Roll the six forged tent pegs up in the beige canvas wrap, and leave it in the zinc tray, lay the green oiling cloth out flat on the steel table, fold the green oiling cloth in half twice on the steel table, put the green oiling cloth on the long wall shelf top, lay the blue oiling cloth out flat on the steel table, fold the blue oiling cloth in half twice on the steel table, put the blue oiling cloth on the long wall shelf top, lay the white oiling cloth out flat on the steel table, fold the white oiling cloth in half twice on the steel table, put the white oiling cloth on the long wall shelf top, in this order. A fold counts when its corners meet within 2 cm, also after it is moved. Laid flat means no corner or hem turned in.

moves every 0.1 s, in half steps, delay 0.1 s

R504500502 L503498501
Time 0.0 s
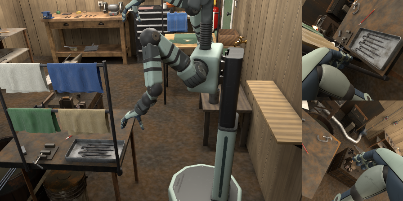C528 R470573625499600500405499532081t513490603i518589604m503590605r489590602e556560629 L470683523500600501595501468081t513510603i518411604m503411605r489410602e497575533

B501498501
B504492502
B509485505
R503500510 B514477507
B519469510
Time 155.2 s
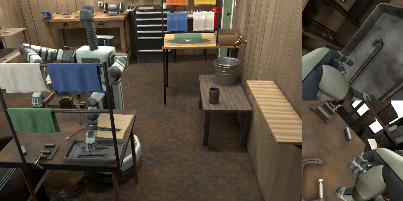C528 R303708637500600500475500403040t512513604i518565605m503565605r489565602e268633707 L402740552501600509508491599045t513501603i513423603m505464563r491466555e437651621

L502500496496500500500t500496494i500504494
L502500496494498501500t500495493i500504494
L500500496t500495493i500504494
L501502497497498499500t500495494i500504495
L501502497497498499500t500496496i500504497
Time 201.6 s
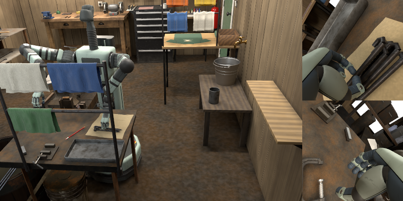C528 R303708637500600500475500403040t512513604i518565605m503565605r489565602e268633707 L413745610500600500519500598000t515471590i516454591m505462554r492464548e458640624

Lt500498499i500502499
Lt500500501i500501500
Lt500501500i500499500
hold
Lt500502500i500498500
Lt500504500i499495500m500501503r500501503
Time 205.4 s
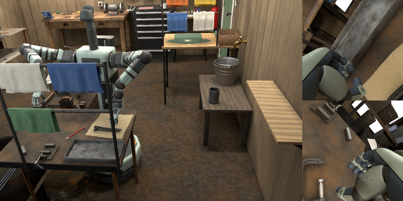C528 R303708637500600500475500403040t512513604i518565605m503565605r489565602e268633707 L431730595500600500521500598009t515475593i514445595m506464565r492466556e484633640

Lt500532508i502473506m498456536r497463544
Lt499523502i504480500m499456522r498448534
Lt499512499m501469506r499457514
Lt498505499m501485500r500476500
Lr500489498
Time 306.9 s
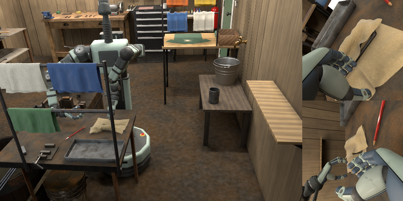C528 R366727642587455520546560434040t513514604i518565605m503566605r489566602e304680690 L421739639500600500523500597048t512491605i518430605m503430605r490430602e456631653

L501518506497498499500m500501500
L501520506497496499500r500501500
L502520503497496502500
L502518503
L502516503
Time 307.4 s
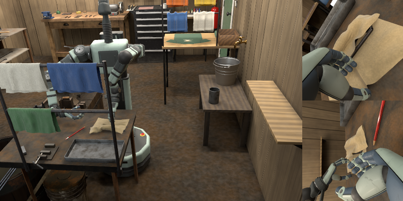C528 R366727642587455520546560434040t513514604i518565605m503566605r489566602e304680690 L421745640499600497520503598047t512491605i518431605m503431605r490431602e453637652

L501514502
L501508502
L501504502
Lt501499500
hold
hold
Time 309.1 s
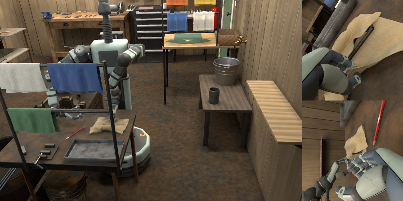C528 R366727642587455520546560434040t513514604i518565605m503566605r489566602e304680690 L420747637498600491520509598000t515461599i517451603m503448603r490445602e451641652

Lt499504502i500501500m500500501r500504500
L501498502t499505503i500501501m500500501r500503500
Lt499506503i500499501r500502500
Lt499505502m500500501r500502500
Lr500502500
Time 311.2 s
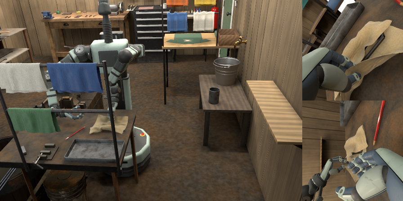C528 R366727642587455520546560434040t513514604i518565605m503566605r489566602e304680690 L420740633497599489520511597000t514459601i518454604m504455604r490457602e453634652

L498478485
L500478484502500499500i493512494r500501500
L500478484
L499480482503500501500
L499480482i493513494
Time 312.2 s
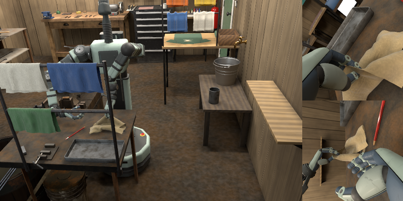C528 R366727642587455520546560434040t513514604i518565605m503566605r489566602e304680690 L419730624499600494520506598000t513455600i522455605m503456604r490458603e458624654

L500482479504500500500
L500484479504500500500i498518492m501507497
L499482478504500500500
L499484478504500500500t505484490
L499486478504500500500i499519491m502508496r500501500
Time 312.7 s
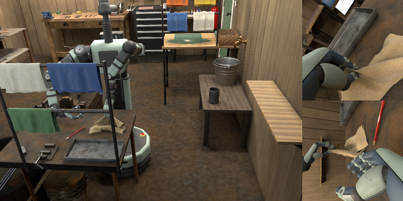C528 R366727642587455520546560434040t513514604i518565605m503566605r489566602e304680690 L418725617500600499520501598000t511455600i517453606m502456605r490459603e461621655

L499486478506500499500
L499486478506500499500
L499490482506500499500t504483490
L501492486
L501494490502500499500
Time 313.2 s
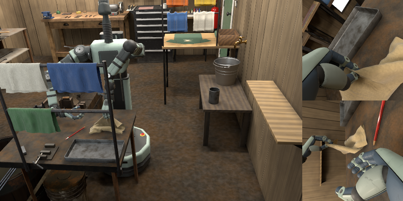C528 R366727642587455520546560434040t513514604i518565605m503566605r489566602e304680690 L417723612501600504520496598000t512455600i518453606m503455605r490460603e462620655

L502496495
hold
hold
hold
hold
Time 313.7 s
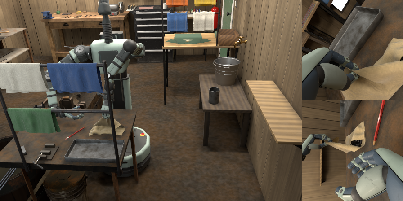C528 R366727642587455520546560434040t513514604i518565605m503566605r489566602e304680690 L417722610501600504520496598000t512455600i518453606m503455605r490460603e462620655

hold
hold
hold
hold
hold
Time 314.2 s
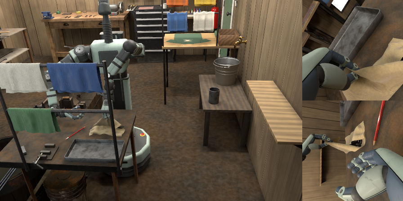C528 R366727642587455520546560434040t513514604i518565605m503566605r489566602e304680690 L417722611501600504520496598000t512455600i518453606m503455605r490460603e462620655

hold
hold
hold
hold
hold
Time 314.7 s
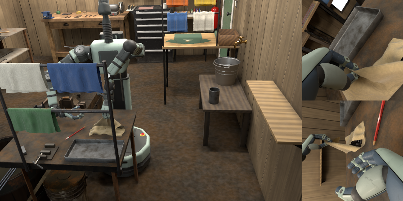C528 R366727642587455520546560434040t513514604i518565605m503566605r489566602e304680690 L417722611501600504520496598000t512455600i518453606m503455605r490460603e462620655

hold
hold
hold
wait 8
L502496503
Le505504497
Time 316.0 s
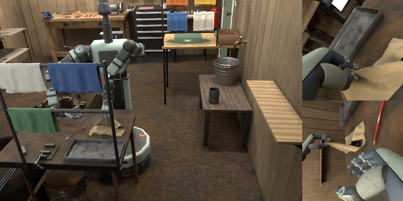C528 R366727642587455520546560434040t513514604i518565605m503566605r489566602e304680690 L417722611501600504520496598000t512455600i518453606m503455605r490460603e462620655

L501494506
L503492510
L502488512
L501486511
L501484511
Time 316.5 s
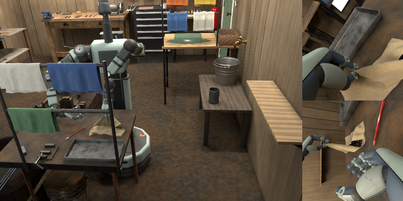C528 R366727642587455520546560434040t513514604i518565605m503566605r489566602e305680690 L417720613501600504520496598000t512455600i518453606m503455605r490460603e463618656

L500484509
L502484508
L501484506
L501484506
L500486504
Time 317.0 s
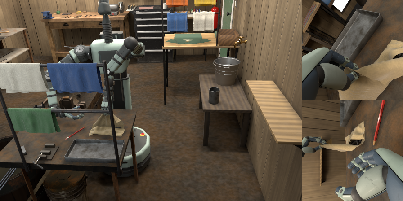C528 R366727642587455520546560434040t513514604i518565605m503566605r489566602e305680690 L417717614501600504520496598000t512455600i518453606m503455605r490460603e463616657

L502488503
L501492502
hold
hold
hold
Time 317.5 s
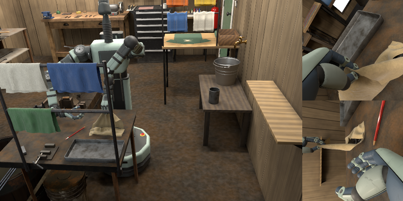C528 R366727642587455520546560434040t513514604i518565605m503566605r489566602e305680690 L417715614501600504520496598000t512455600i518453606m503455605r490460603e463614658

hold
hold
hold
hold
hold
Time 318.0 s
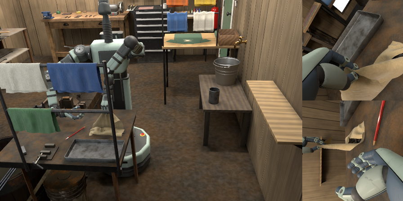C528 R366727642587455520546560434040t513514604i518565605m503566605r489566602e305680690 L417715614501600504520496598000t512455600i518453606m503455605r490460603e463614658

hold
hold
hold
hold
hold
hold
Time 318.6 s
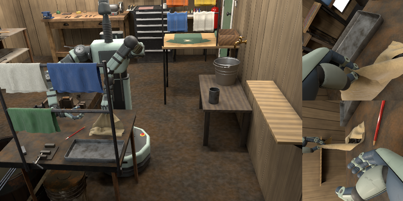C528 R366727642587455520546560434040t513514604i518565605m503566605r489566602e305680690 L417715614501600504520496598000t512455600i518453606m503455605r490460603e463614658

hold
hold
hold
hold
hold
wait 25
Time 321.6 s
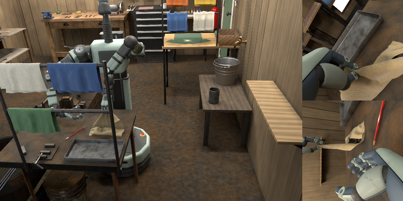C528 R366727642587455520546560434040t513514604i518565605m503566605r489566602e305680690 L417715614501600504520496598000t512455600i518453606m503455605r490460603e463614658

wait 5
L502498499
L502498495500498500500
L501500486
L499500478500496500500
L499502473501496502500
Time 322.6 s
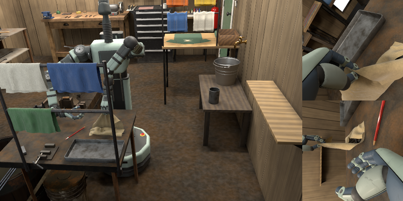C528 R366727642587455520546560434040t513514604i518565605m503566605r489566602e305680690 L417715611501600504518495598000t512455600i518453606m503455605r490460603e462615657

L498506469500496500500
L500508468500496500500
L498508469500494500500
L498510471498494501500
L499512470496496500500
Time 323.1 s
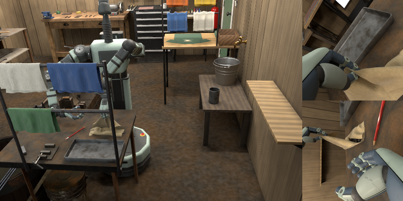C528 R366727642587455520546560434040t513514604i518565605m503566605r489566602e305680690 L416717603501600505514495599000t512455600i518453606m503455605r490460603e460619656

L499516470496496500500
L498518471496496500500
L500520475497496502500
L500522475497496502500
L501524477496496500500
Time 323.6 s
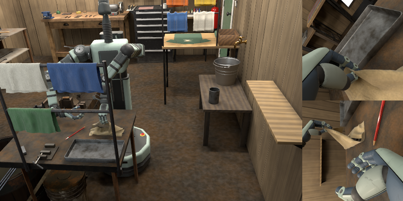C528 R366727642587455520546560434040t513514604i518565605m503566605r489566602e305680690 L415723594500600502510498599000t512455600i518453606m503455605r490460603e456628653

L499524478496498500500
L498526480494498501500
L499528482494498501500
L501530486494498501500
L501530490494498501500
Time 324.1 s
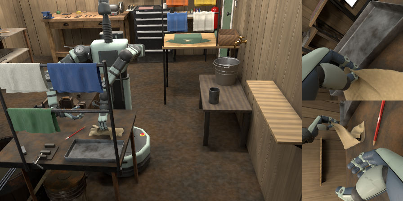C528 R366727642587455520546560434040t513514604i518565605m503566605r489566602e304680690 L414731588500600497508503600000t512456600i518453606m503455605r490460603e453636652

L501532493494500501500
L502532495495500498500
L502534499495500498500
L502534503496502500500
L502528508497502502500
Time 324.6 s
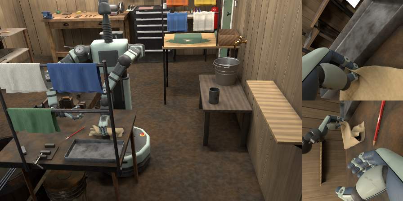C528 R366727642587455520546560434040t513514604i518565605m503566605r489566602e304680690 L414739587500600493508507599000t512456600i518453606m503455605r490460603e451643651

L503522510497502502500
L501516511
L502510508
L503504505
hold
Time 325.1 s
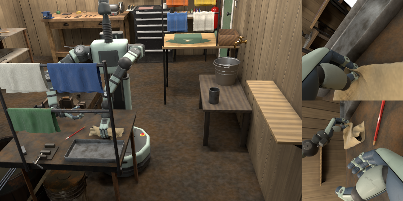C528 R366727642587455520546560434040t513514604i518565605m503566605r489566602e304680690 L414744588499600491509509599000t512456600i518453606m503455605r490460603e451647651

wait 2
L501498502
hold
Lt504485491i498517492m501507496
L503498501t502496498i498510496m500503498r500497500
Lt501509503i499502499m500499500r500493500
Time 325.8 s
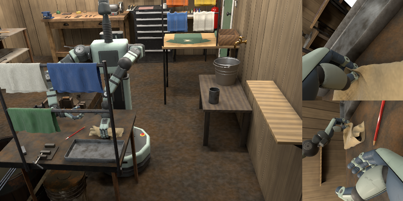C528 R366727642587455520546560434040t513514604i518565605m503566605r489566602e305680690 L414744588499600491509509599000t512456600i518453606m503456605r490459603e451647651

Lt500513504i499499500m500497500r500493500
Lt501515505m500496500
L501498502t500515504m501496500
L500498500i500499499m500497500r500497500
Lt500502500
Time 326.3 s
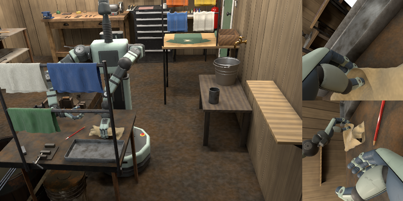C528 R366727642587455520546560434040t513514604i518565605m503566605r489566602e305680690 L414744588499600491509509599007t513471605i517452606m503452605r490452603e451647651

L501500497t500500499i500497500m500498500r500496500
L502500496m500498500
L502498495t500502500i500496500m500497500r500497500
L501498493t500503500i500497500m500497500r500497500
L501498493493502499500i500497500m500497500
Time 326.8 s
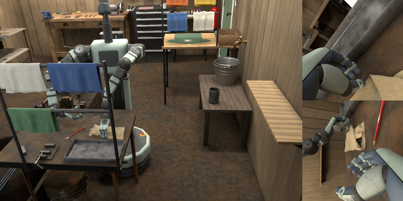C528 R366727642587455520546560434040t513514604i518565605m503566605r489566602e305680690 L414744587499600491509509599013t513473604i517448605m503448605r490448603e451648651

L500496491484502500500t500502500
L500492491478500501500t500502500r500498500
L501490493476500502500i500499500m500499500
L502480496479502503500t500502500i500498500m500498500
L502468499486506503500
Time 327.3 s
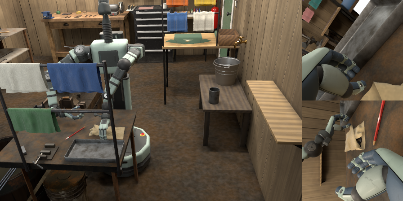C528 R366727642587455520546560434040t513514604i518565605m503566605r489566602e304680690 L414742584498596474510526596019t512476604i517445605m503445605r490444603e450649651

L503458501492508502500t500502500i500498500m500498500r500498500
L502458503494508501500e515468498
L500462509494508501500t500502500i500498500m500498500r500498500e515472498
L501468518494510501500
L502470529496512500500t500502500i500498500m500498500r500498500
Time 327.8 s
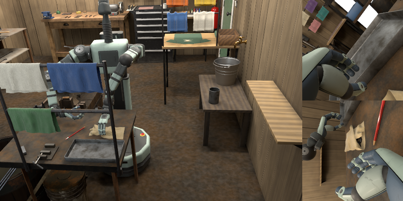C528 R366727642587455520546560434040t513514604i518565605m503566605r489566602e304680690 L413732585494594468517533593024t512479604i518442605m503442605r490442603e454639651

L501474538496514500500
L501478543494514501500t500503500i500498500m500498500r500498500
L502482547495512503500
L502488547497512502500i500498500m500498500r500498500
L501494543494512501500
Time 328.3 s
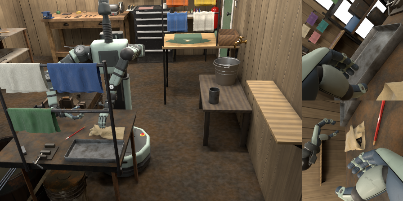C528 R366727642587455520546560434040t513514604i518565605m503566605r489566602e304680690 L413727596489593465527537589030t512482604i518440605m503440605r490439603e457631653

L499498539492512502500t501502500i500498500m500498500r500498499
L499500539495512503500i500499500
L499502539495510503500t500502500i500499500r500498500
L499504539492510502500i500499500
L499508539492510502500t500502500m500499500
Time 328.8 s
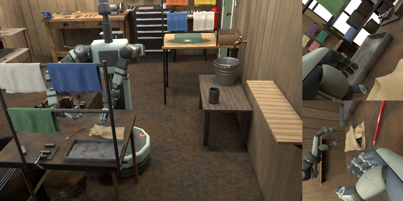C528 R366727642587455520546560434040t513514604i518565605m503566605r489566602e304680690 L413727605484590461534543584033t513483604i518438605m503438605r489437602e456629653

L499508535493510504500i500499500e488508500
L500508528495508503500e496512498
L501506518e502512496
L501504511498502501500e502508496
hold
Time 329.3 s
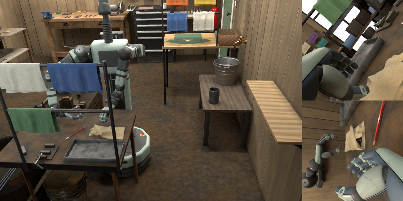C528 R366727642587455520546560434040t513514604i518565605m503566605r489566602e305680690 L412729612479588457539547579036t513485604i518437605m503437605r489437602e453631653

hold
hold
L502498496500504500500e500502500
L506498490498506501500e496506500
L510500481497512502500t500499500e495510498
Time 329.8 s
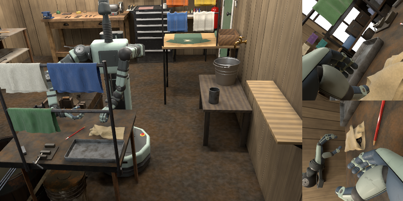C528 R366727642587455520546560434040t513514604i518565605m503566605r489566602e305680690 L413729611478588457541548578036t513485604i518437605m503437605r489437602e453631653

L512500473498518504500t500498500i500501500m500501500r500501500e500518496
L513500465496522505500t500495500i500503500e509528492
L513500463493526504500t500499500i500501500r500502500e519538489
L512500464493526504500t500497500i500502500m500501500e524540489
L508500466494526506500t501490498i500506499m500504499e522544490
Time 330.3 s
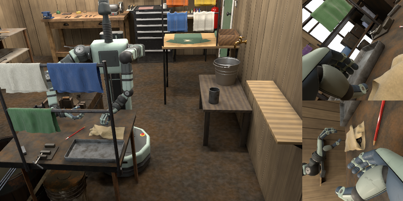C528 R366727642587455520546560434040t513514604i518565605m503566605r489566602e305680690 L415730601467585459554552566031t513482604i518439605m503438605r490438602e456638651

L502506471496526505500t500499500i500501500m500501500e517544493
L500510475496524505500t500503500e513548495
L498518476496522505500t499506501e518556495
L498526476498520504500
L498528480498520504500i500499500
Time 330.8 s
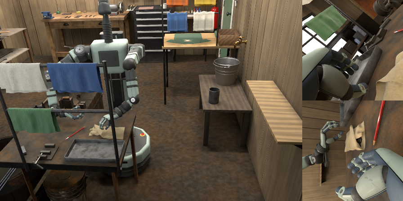C528 R366727642587455520546560434040t513514604i518565605m503566605r489566602e305680690 L414733594457583464564556552030t513481604i518440605m503439605r490439602e459649650

L497526486498520504500
L496522493498514504500
L494516497498508504500
L489512501
L488510502498504501500
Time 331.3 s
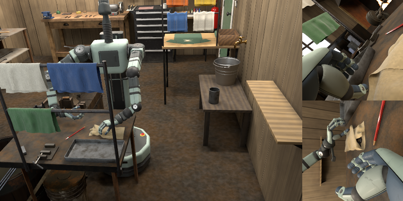C528 R366727642587455520546560434040t513514604i518565605m503566605r489566602e304680690 L412739591450581469569559542031t512482604i518439605m503439605r490439602e464664651

L488508502
L488504502499500503500
L486502503
L486500503
L485498502
